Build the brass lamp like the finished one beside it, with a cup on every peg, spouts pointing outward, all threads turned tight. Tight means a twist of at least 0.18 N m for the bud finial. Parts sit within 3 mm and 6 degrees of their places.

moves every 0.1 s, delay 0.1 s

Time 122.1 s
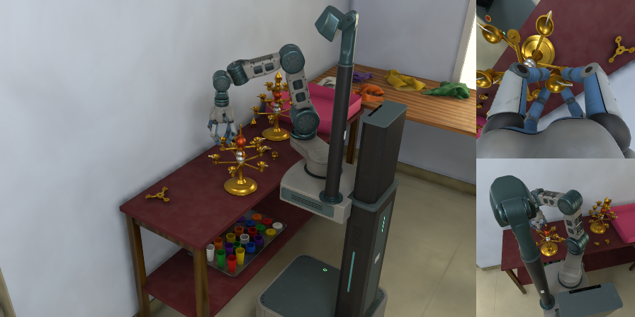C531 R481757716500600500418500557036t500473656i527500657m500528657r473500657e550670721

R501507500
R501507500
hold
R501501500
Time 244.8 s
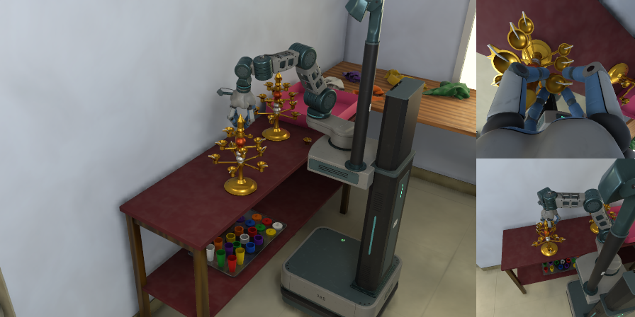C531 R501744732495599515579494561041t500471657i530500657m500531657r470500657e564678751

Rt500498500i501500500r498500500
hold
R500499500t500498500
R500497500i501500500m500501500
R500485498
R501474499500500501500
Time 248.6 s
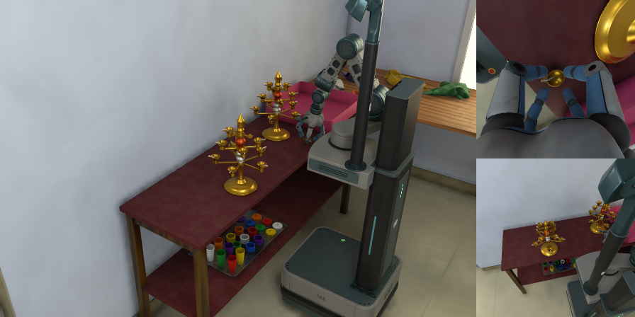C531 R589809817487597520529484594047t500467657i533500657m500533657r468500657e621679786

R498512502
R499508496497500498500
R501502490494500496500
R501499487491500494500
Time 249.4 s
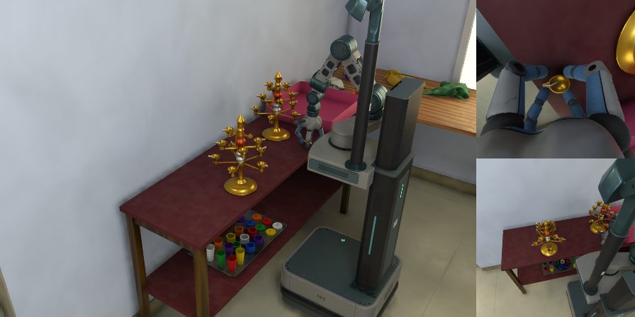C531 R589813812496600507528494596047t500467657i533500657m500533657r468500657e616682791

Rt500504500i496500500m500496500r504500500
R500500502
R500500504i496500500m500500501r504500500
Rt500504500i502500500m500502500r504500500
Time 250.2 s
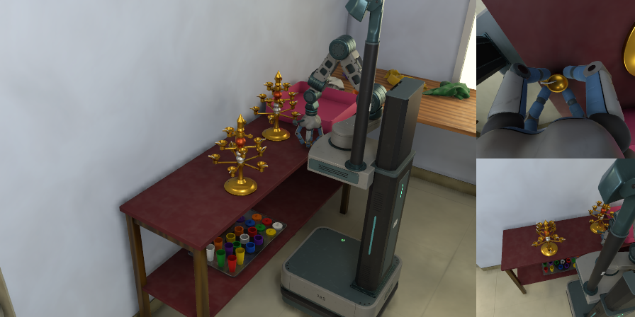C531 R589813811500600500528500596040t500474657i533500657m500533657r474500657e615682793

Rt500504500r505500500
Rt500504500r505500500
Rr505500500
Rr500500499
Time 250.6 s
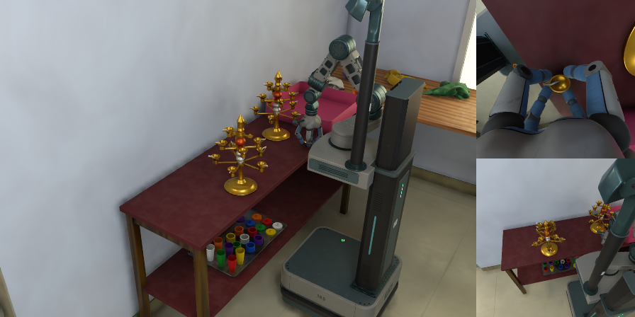C531 R589813811500600500528500596036t500478657i533500657m500534657r478500658e615682793

Rt500501499i494500498m500495498r505500497
Rt500504497i489500496m500490496r509500495
R499498500t500507496i486500495m500486495r513500494
R499485500t500505498i489500497m500490497r510500496
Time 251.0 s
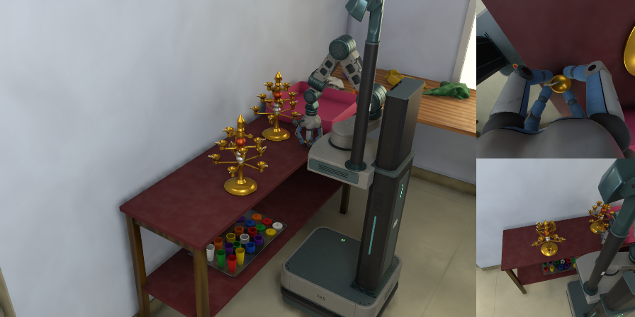C531 R589813811500600500528500596034t500480656i532500657m500532657r480500657e615682793

R497470498t500503499i491500497m500492498r508500497
R488458491
R478452484t500504498i490500496m500491497r509500496e521481476
R471450478t500505498i489500496m500489496r510500495e518486477
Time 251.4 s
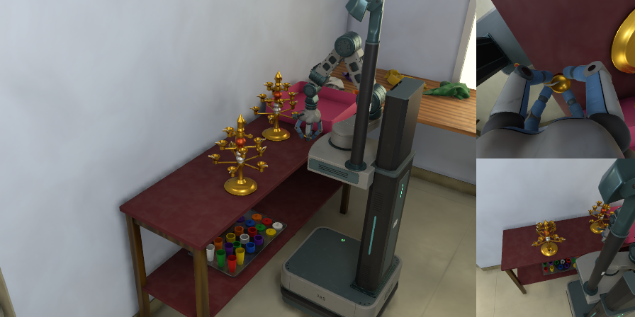C531 R587801809500600500528500596033t500480656i532500657m500532657r480500657e621676788

R468451474500499500500t500506498i487500496m500488496r512500495
R466453472500497500500
R468458472499495500500
R480474481499496500500i487500495
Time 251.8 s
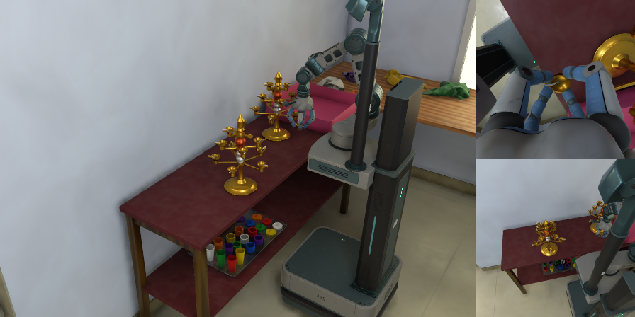C531 R574781799500600501526499597032t500480656i532500657m500532657r481500657e627671779

hold
R499499499
hold
hold
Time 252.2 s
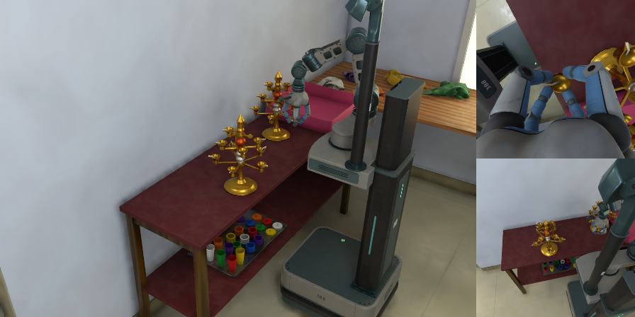C531 R569774795500600500522500597032t500481656i531500657m500532657r481500657e628670779

R499499500
R495498498500499500500
R490495495
R486492493500498500500
R482489490500497500500
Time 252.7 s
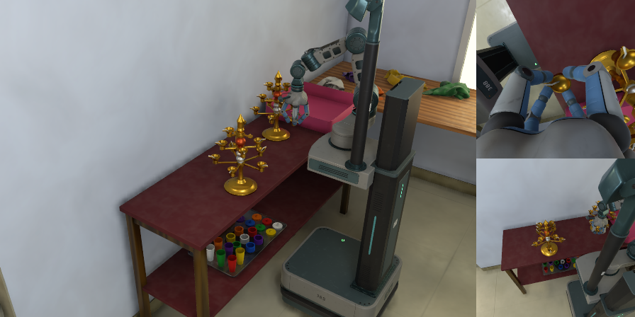C531 R567773794500600500522500598032t500481656i531500657m500532657r481500657e627670779

R478487486500497500500e486498505
R474485482500496500500t500503499i491499497m500493498r508499497e483497506
R471483478500496500500i491499497e480498505
R470480473500495500500t500504498i490499496m501491497r509499495e478499503
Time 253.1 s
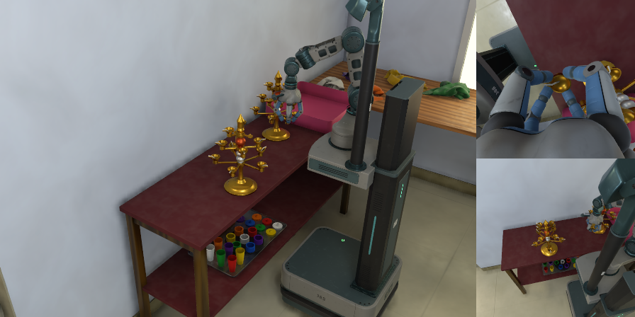C531 R557767788500600500517500599032t500480657i532500657m500532657r481500657e621670781

R469478468500495500500t500505497i489499495m501489496r511499494e477499502
R470478464499495500500t500506497i487499495m501488496r512499494e475498501
R471476459499494500500i487499495
R474475456500493500500m501488496r511499495
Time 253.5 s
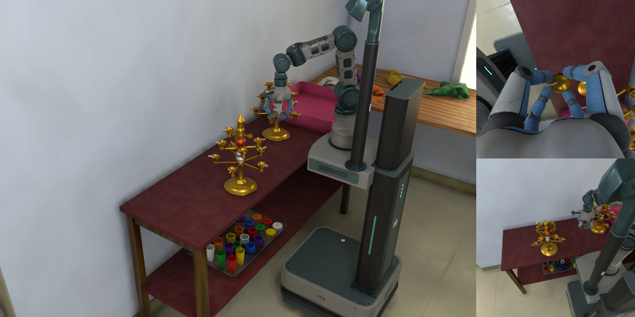C531 R544759775500600500510500600032t500481656i532500657m500532657r481500657e612669782

R478475453500494500500m501488496r511499495
R482476451500494500500
R486476450500494500500e474497490
R490476451500494500500
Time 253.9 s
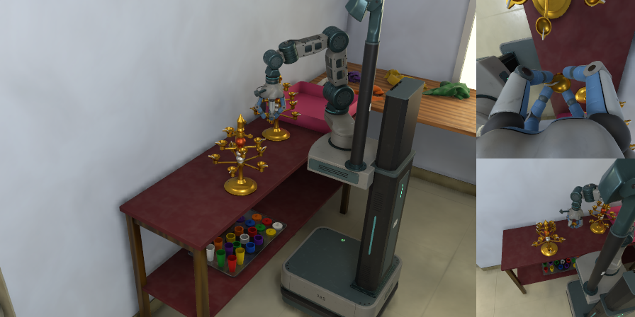C531 R534748756500600500501500600032t500481656i532500657m500532657r481500657e601669779

R493478452500494500500
R499479455500495500500
R502481459500495500500
R502484463500496499500
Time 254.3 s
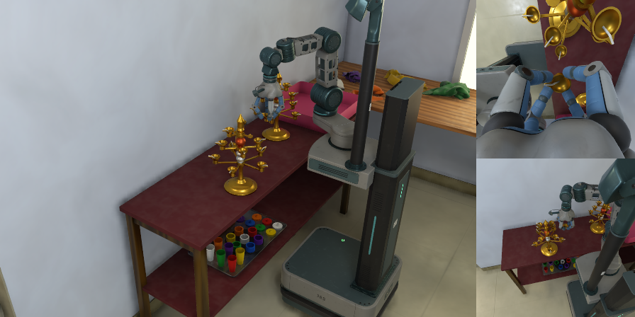C531 R531738736500600500493500600032t500481656i532500657m500532657r481500657e592668774

R504486468500496499500
R505488474500497500500
R505490480499498500500
R504493486499498500500
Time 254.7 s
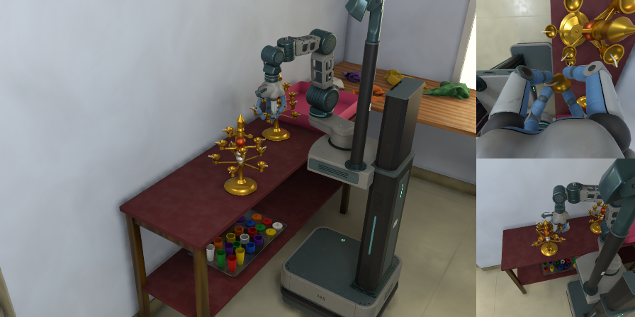C531 R532732722500600501487500599032t500481656i532500657m500532657r481500657e587668768

R502496492
hold
hold
hold
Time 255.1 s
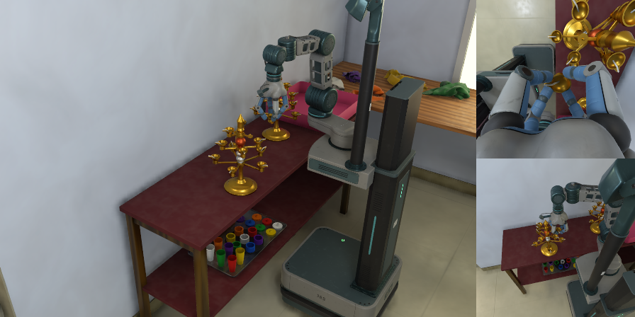C531 R533730717500600500485500599032t500481656i532500657m500532657r481500657e586669767

hold
R491507495
R481513489
R466513484t500505498i487499496m501488496r511499495
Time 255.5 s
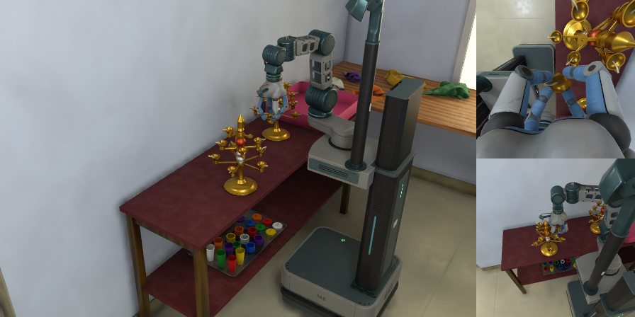C531 R533730717500600500485500599032t500481656i532500657m500532657r481500657e584669766

R458510485t500504499i489499496m501490497r509499496
R459510491t500503499i490499497m501492497r508499497
R468509497501500501500t500504498i489499496m501490496r509499496
R482505500t500505498i488499496m501489496r511499495
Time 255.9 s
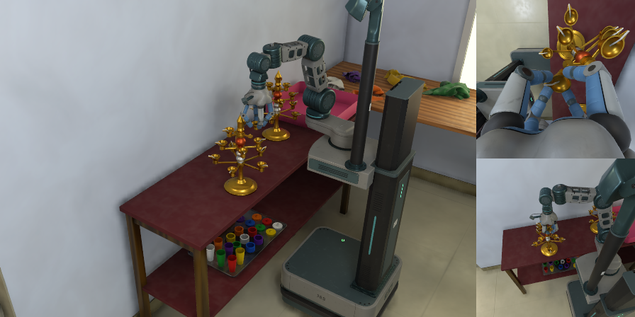C531 R518735712501600500485500599032t500480656i532500657m500532657r481500657e572672757

R494501500500500501500i487499495m501488495r512499494
Rt500504498i489499496m501490497r509499496
Rt500503499i491499497m501493498r507499497
Ri491499497m501493498r507499497
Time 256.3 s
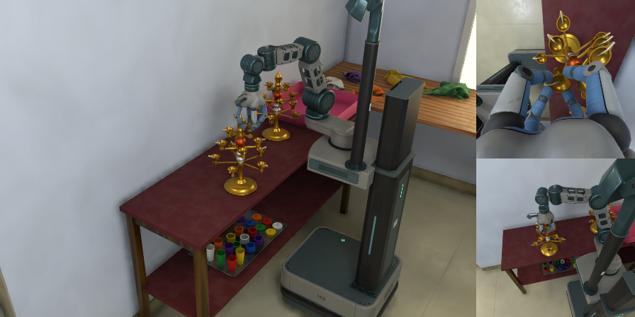C531 R512737712501600501485500599032t500480656i532500657m500532657r481500657e569673755

Ri491499497m501492498r507499497
R500500500i491499497m501492498r507499497
Ri491499496m501492497r507499496
Ri491499497m501492497r507499497
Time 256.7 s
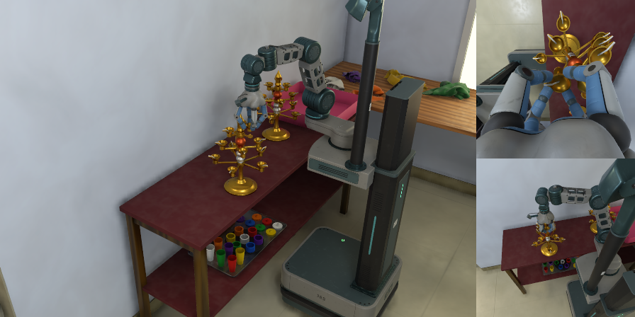C531 R512737712500600500485500599033t500480657i532500657m500532657r481500657e569673755

Ri491499497m501492497r507499497
Ri491498497m501492497r507498497
Ri490498497m501492497r507498497
R501503500500499500500i490498497m501492497r507498497
R501508499501498499500i490498497m501492497r507498497
R501511499502498499500i491498497m501493498r507498497
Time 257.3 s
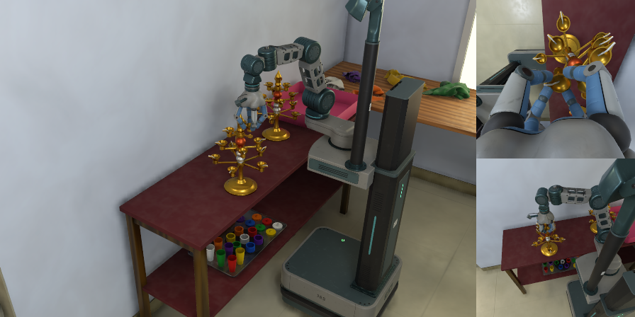C531 R512738711500600500485500599033t500480657i532500657m500532657r480500657e569673755

R501510500501499500500i491498497m501493498r507498497
R501507500i490498497m501493498r507498497
R500506501i490498497m501492497r507498497
R500506500i490498497m501492497r507498497
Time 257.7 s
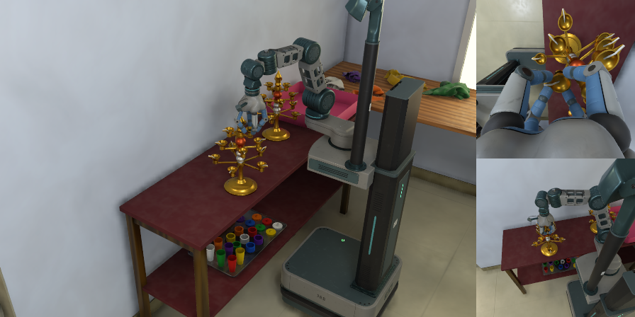C531 R512742711501600502483498599033t500480657i532500657m500532657r480500657e569673754

Ri490498496m501492497r507498497
Ri490498496m501493497r507498497
Ri490498496m501493497r507498497
Ri491498497m501493498r507498497
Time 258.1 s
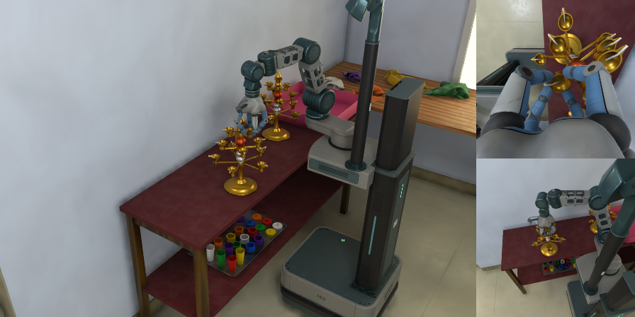C531 R512743711501600502483498599033t500480657i532500657m500532657r480500657e569673754

Rt500502499i495499498m501496499r504499498
Rt500499500i500500501m500500501r499500500
Rt500498500i502500500m500502500r498500500
Rt500496500i504500500m500504500r496500500
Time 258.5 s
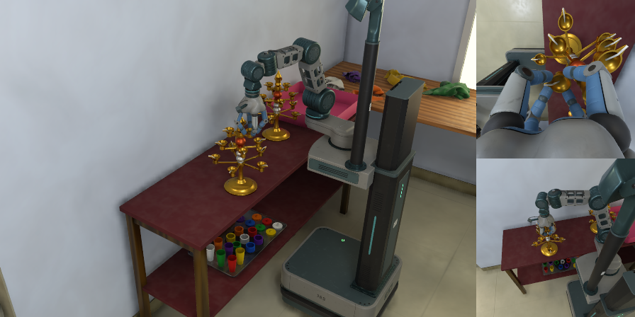C531 R512743711501600502483498599034t500480657i532500657m500533657r480500657e569673754

Rt500488500i507500499m500507499r488500500
Ri507500500m500507500
Ri502500500m500502500
Ri496500500m500496500
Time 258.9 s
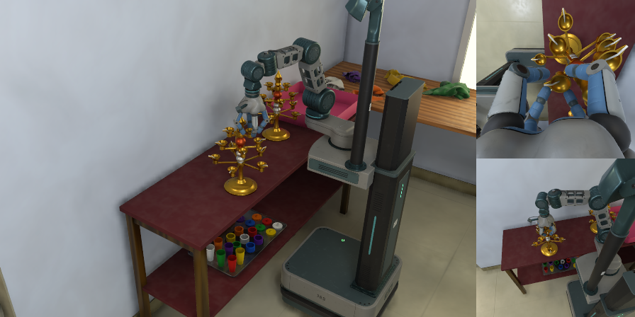C531 R512743711501600502483498599046t500472657i537500657m500537657r473500657e569673754

Ri494500500m500493500
R500499500
R501492500
R502479499
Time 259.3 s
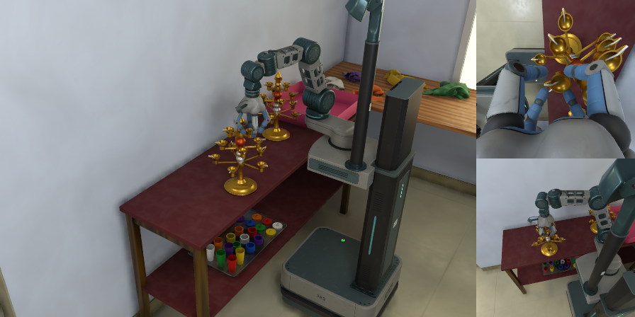C531 R512743711501600502483498599048t500467657i534500657m500534657r467500657e569673754

R516474494
R539481486
R556492478499500500500
R561500473
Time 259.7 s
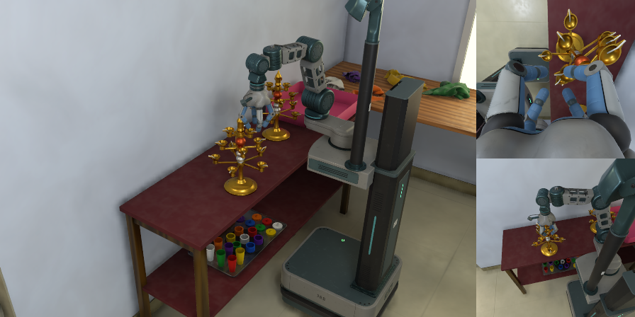C531 R517736709500600501483499599047t500467657i533500657m500533657r467500657e573671755

R556505474
R549508479
R535506488
R517503496
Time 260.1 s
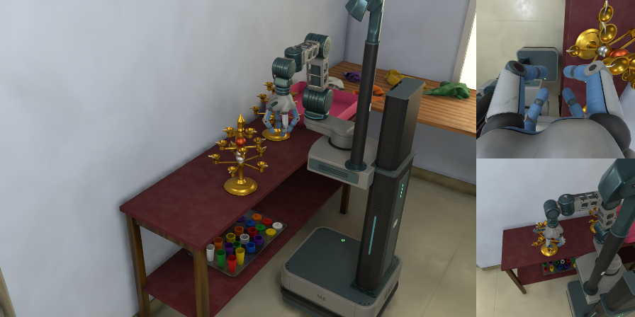C531 R540736698500600501483499599047t500467657i533500657m500533657r467500657e581669758

hold
hold
R499500500499500500500
R500500500
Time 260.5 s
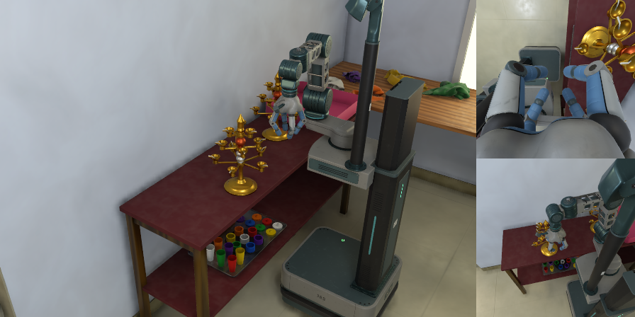C531 R547737696500600501483499599047t500467657i533500657m500533657r467500657e582669759

hold
hold
hold
hold
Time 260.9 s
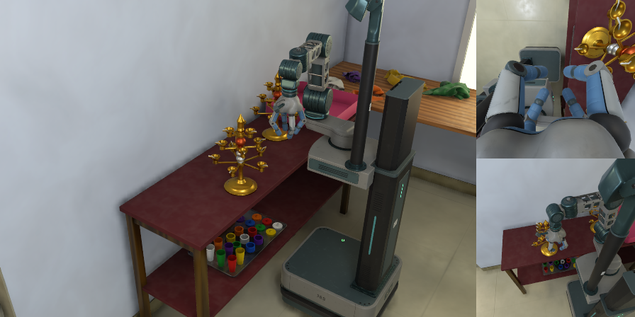C531 R547737696500600500483500599047t500467657i533500657m500533657r467500657e582669759

hold
hold
hold
hold
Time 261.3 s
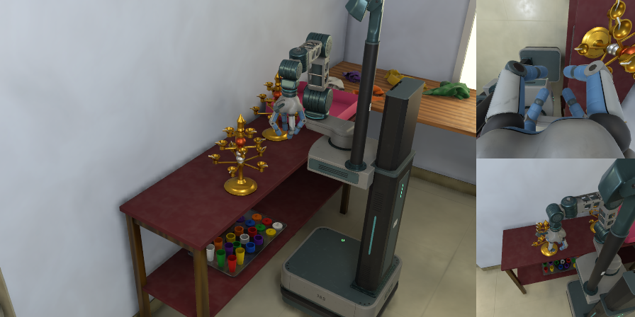C531 R547737696500600500483500599047t500467657i533500657m500533657r467500657e582669759

hold
hold
hold
hold
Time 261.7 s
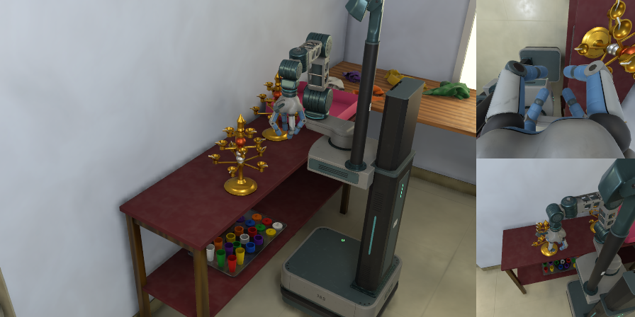C531 R547737696500600500483500599047t500467657i533500657m500533657r467500657e582669759

done
